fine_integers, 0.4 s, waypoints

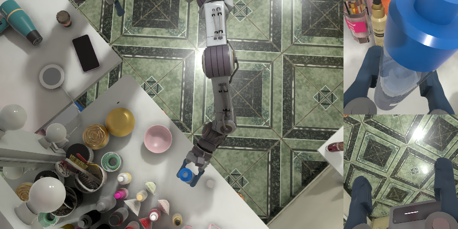R 308 45 321, 0 0 -100, 0 -100 0, 72. L 470 608 131, 88 32 -34, 27 -94 -19, 39. Base. Camera 496 557 1378, -10 -12 -99, -77 64 0
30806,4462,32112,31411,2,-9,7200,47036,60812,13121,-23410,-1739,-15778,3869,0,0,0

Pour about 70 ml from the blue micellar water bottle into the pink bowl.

30824,4460,32122,31414,2,-1,7200,46481,58179,13259,-22357,1976,-14153,3753,-22,-7,0
